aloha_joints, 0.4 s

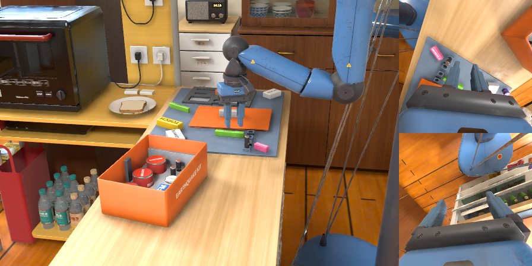R joints 1 -50 144 0 -94 -1, 145 -218 120, 0 0 -100, 0 100 0, 94. L joints 10 -7 121 0 -112 -63, 376 271 122, 2 1 -100, 79 61 2, 28. Torso joints 794. Base. Camera -119 1525 707, 40 -82 -42, -90 -43 -3
[0.181, -0.128, 2.107, -0.008, -1.955, -1.102, 0.30, 0.013, -0.875, 2.520, -0.005, -1.645, -0.014, 1.00, 0.794, 0.000, 0.000, 0.000]

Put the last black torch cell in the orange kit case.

[0.016, -0.218, 2.091, 0.001, -1.869, -0.949, 0.30, 0.011, -0.874, 2.520, -0.005, -1.646, -0.012, 1.00, 0.794, 0.000, 0.000, 0.000]
